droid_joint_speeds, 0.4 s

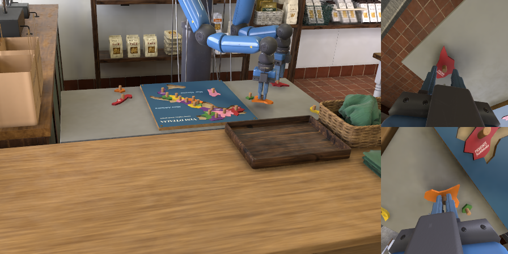R joints -32 28 71 0 -99 68, 525 58 37, 0 0 -100, -60 -80 0, 11. L joints 16 -20 127 0 -107 19, 300 277 32, 0 0 -100, 57 -82 0, 38. Torso joints 751. Base. Camera 2025 -867 719, -84 33 -44, 35 94 4

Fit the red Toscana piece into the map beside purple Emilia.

[0.10, -0.51, 0.90, 0.00, -0.41, -0.35, 1.00, 0.00, 0.00, 0.00, 0.00, 0.00, 0.00, 0.60, 0.000, 0.000, 0.000, 0.000]
